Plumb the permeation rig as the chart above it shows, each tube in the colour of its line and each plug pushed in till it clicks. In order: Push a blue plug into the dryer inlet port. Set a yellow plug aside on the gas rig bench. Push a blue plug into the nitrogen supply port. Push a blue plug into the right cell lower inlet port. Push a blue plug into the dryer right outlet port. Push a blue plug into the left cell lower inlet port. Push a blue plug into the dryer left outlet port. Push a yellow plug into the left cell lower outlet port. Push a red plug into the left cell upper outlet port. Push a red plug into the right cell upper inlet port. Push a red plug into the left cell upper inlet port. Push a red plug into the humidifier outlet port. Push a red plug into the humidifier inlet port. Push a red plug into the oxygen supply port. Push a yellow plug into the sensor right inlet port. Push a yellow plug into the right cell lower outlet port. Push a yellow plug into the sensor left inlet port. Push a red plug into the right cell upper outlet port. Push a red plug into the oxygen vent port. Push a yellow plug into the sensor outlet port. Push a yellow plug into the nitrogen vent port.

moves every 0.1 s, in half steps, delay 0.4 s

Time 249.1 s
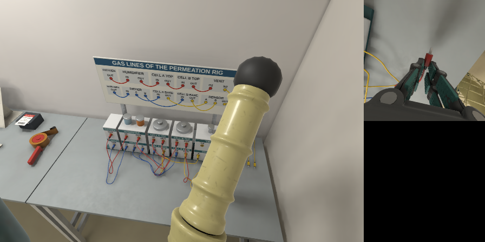C543 R552740390500600500507500400013e551565359

R471484553500432500500e544526495
R472492554502432501500e543534502
R476498557502434501500e541542508
R477500558502440501500e538544513
R484506555501452498500e529544519
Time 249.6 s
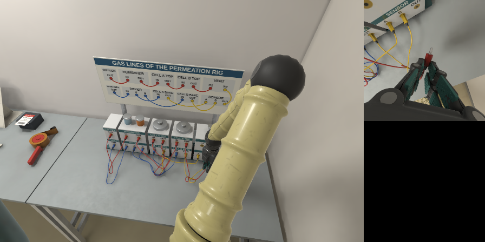C543 R543726404500600500567499426013e559562350

R490514550501466498500e518542523
R496520542502480501500e508538523
R500520534502492501500e502530521
R501516523
R501510513
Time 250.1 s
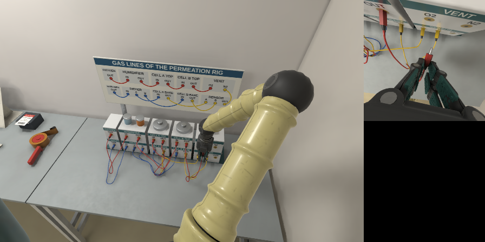C543 R537726420501600499597499475013e569573353

R499504504
hold
hold
hold
hold
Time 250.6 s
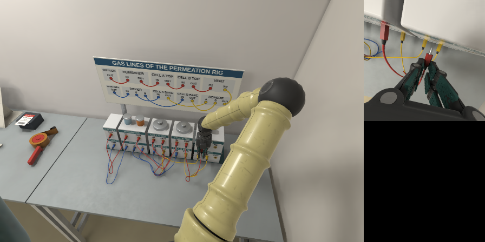C543 R537731428500600500599500484013e570580358

R501498508497498500500
R503496517492496501500
R502496521
R501498518
R501500516
R501498518503500500500
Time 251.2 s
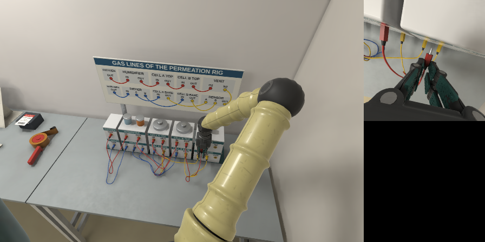C543 R537731429500600500599500484013e570581359

R502500521
R502500521
R503498517
R499498512
R498498506
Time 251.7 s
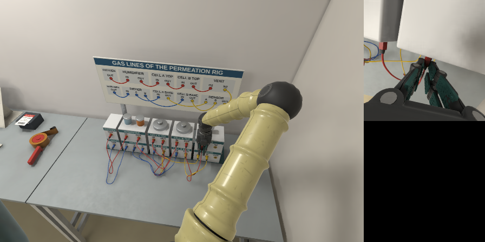C543 R538731433500600496599500486013e571585361

R498498499
R497498498
R497496498500498500500
R500496497
Re507504498
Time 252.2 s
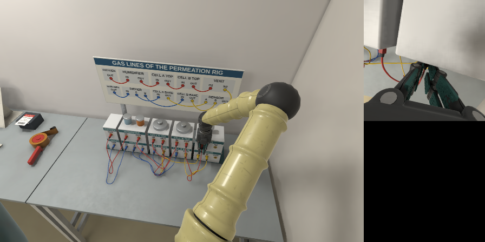C543 R539731435500600496599500485013e570585361

hold
hold
R497498498500500500514
R497498498500500500512
hold
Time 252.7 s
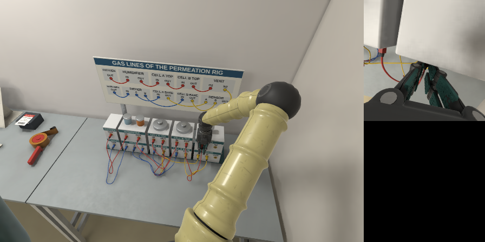C543 R539731435499600496599500486013e571585361

hold
R500498497
R498494493
R497486488
R497474478
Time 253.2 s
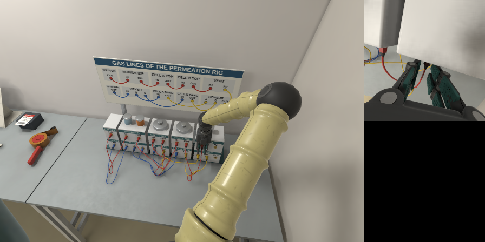C543 R538731435499600496599500486025e571585361

R496462472
R494456471e508468469
R495456474e510472470
R495464484e508478476
R498474493e502486487
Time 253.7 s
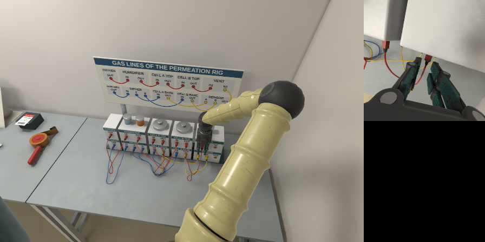C543 R538729433499600496599500486025e572582358

R500488497e500494493
Re498498499
hold
hold
B500500496
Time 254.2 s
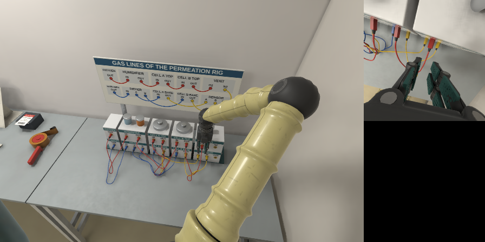C543 R537718427499600496599500486025e573575351

B500500482
R501498498 B500500464
B500500450
R505498496 B500500443
B500500444
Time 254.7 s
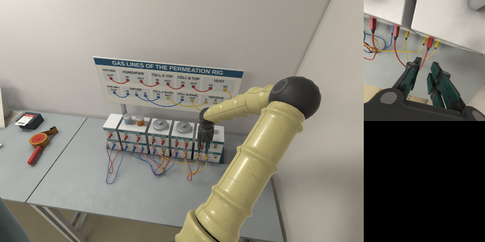C543 R539717426500600496599500485025e574575350

B500500451
B500500465
R493498500 B500500484
R490498503
hold
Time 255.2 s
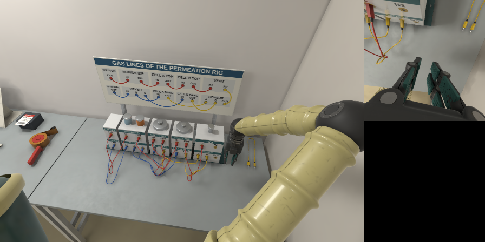C543 R575717406498600496594500466025e592575327

hold
hold
hold
hold
hold
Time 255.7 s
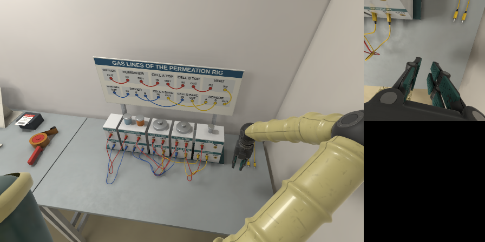C543 R581717400499600496593500462025e598575318

hold
hold
R500502503500508500500
R504508508500518500500
R505514516500530500500
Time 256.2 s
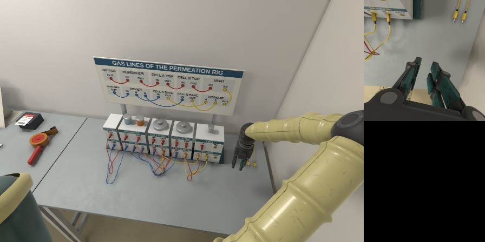C543 R581717400498600496593500462025e598575318

R508518523500544500500
R513522529500556500500e481512536
R517528535499564502500
R520530540499570502500
R520528537500566500500
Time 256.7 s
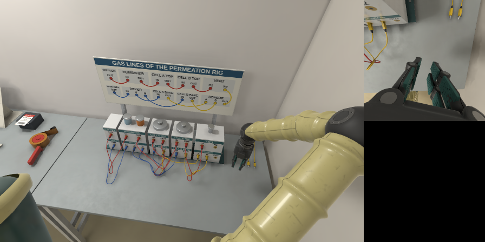C543 R582720403498600497585500447025e596575321

R511516523501540498500
hold
hold
hold
hold
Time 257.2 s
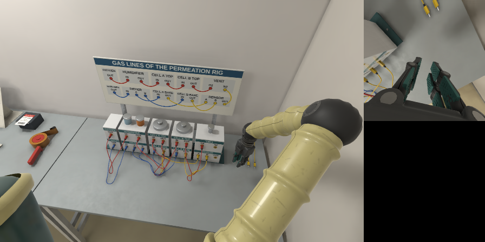C543 R588727412496600497541499409025e589579333

hold
hold
hold
hold
R500500500
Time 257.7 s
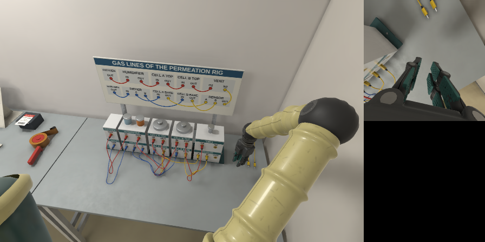C543 R588727413496600498539500408025e588579334

Re511506496
hold
Re493496502
Re474486515
R496498499e463482523
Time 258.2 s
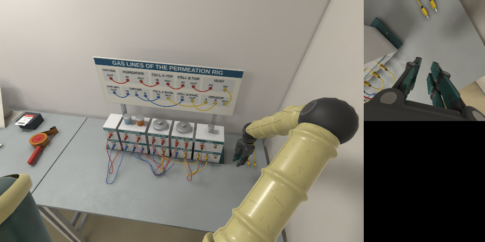C543 R588727413496600498539500408025e588579334

Re461482523
Re467488518
hold
hold
hold
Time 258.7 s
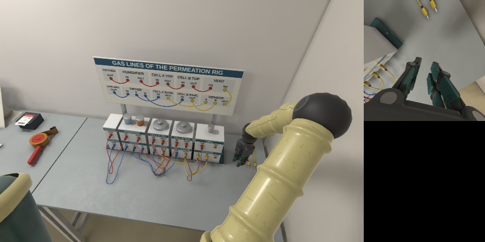C543 R588728413496600498539500408025e584577336

hold
hold
R510512517500530500500
R521526535499560502500
R527532545499570502500
R530530544500568500500
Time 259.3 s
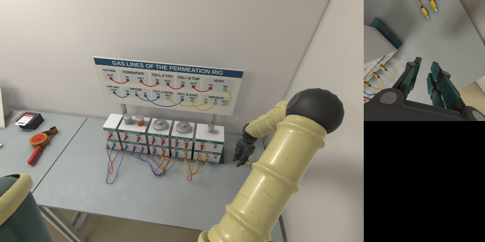C543 R588727412496600498539500408025e580576338

R530528540503568500500
R530528540503570500500
R533528539500570500500
R536530539500570500500e484542535
R538530540502568501500
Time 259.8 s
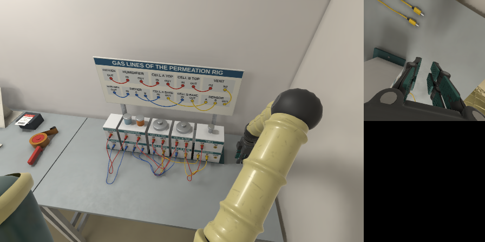C543 R593733420495600499498499400025e575582348

R540530537503568500500
R540528534501570498500
R540528534501570498500
R540528534501570498500
R545530530500570500500
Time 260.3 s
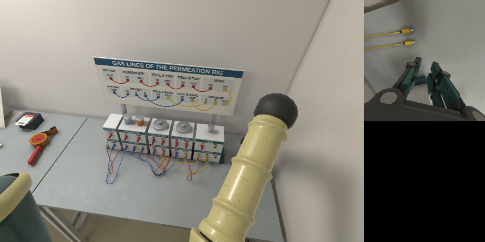C543 R603742432495600503431499427025e570594359

R543530526502566501500e491558523
R538530523503560500500e494554518
R530528517501546498500e493550517
R521524513501534498500e495542514
R511518506501520498500e497526508
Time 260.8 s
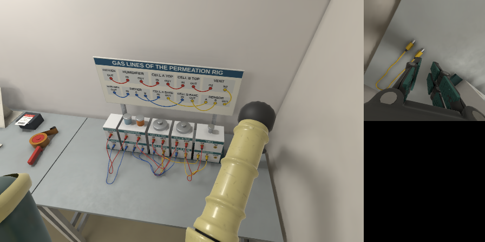C543 R614750441499600505402500479025e564609369

R504510501501508498500e499514504
R501504498e503504500
hold
hold
hold
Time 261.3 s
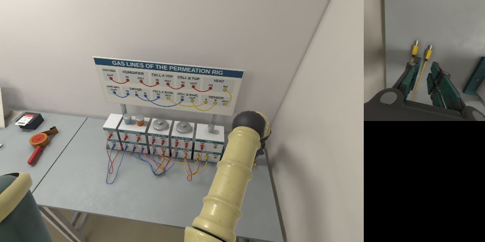C543 R622758446501600505403500525025e562622373

hold
hold
hold
R498496499
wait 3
R497506500
R496516502
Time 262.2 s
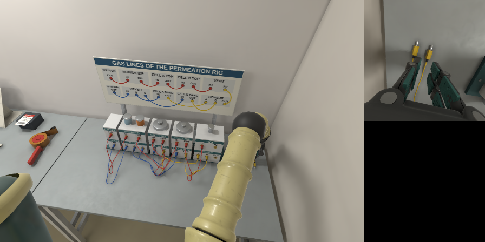C543 R623759446501600506403500525025e563622372

R496526502500502500500
R495532504
R496534502
R497528500
R500518497
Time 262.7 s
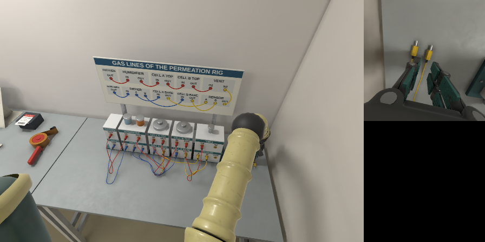C543 R622761446501600506403500526025e563624373

R498508499
R498502499
hold
hold
R499498502500500500474
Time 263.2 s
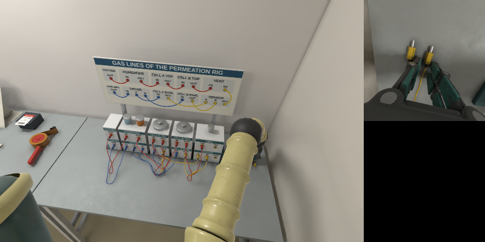C543 R622769447501600506404500526025e563631374

hold
R498498499
hold
hold
hold
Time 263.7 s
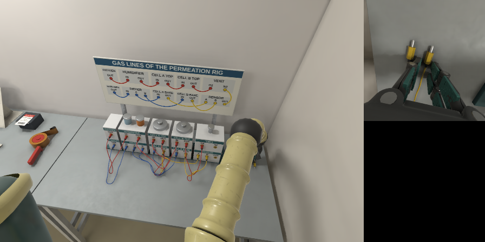C543 R622769447501600506404500526019e563632374

hold
hold
R496502499
R496494499500500500520
R498492499
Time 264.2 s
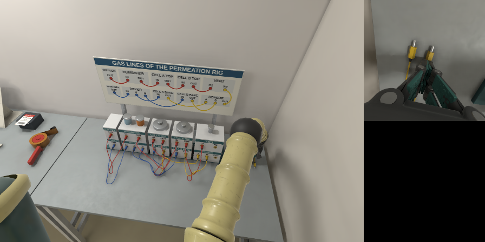C543 R622767447502600505403500526000e563631374

hold
hold
R498498499
hold
hold
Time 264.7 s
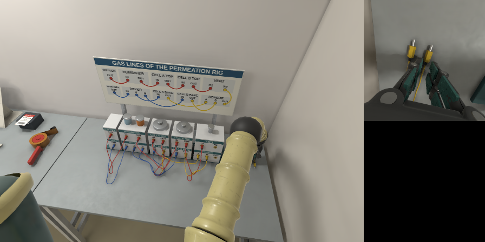C543 R622767447502600505403500526026e562630374

hold
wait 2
R500508500490500503500
R502516501481502506500
R500522503485502504500
R499520502
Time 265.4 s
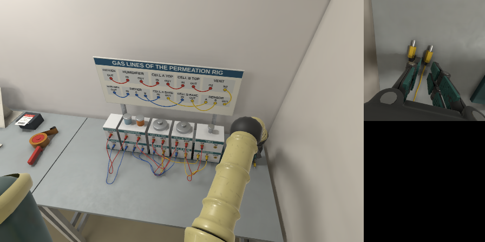C543 R622766447501600505403500526026e562630374

R498510499
hold
hold
hold
R498506499500500500490
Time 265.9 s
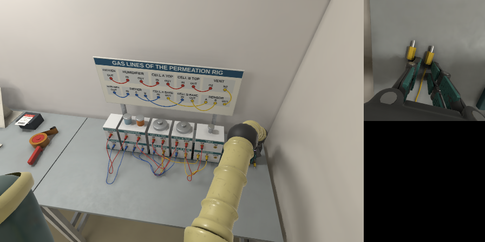C543 R622770447499600496404500527026e562639375

R498506499500500500490
R497506498499500502478
hold
hold
hold
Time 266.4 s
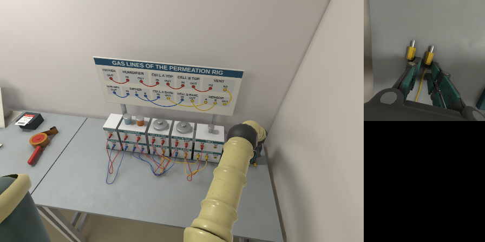C543 R622770447500600497404501527022e562639375

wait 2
R497494498
R498482493
R500468480
R500462460
R498466432
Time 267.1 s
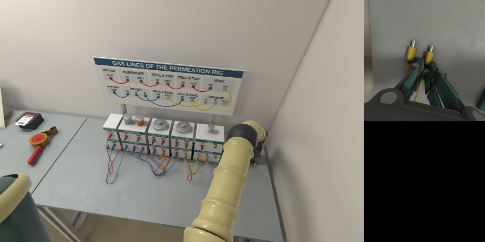C543 R622770447499600496404500527013e562639375

R498474409500496500500
R490482406500486500500
R480486416497474500500e515428473
R464480441497458500500e509438477
R448474462498442499500e499440482
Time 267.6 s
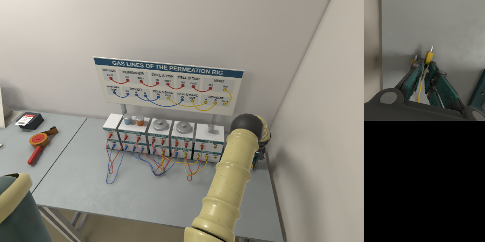C543 R622763436499600497404500527013e562626373

R439470475498432499500e493442482
R435468480498426499500
R437470481500426500500
R438470479499428502500
R439470475499428502500
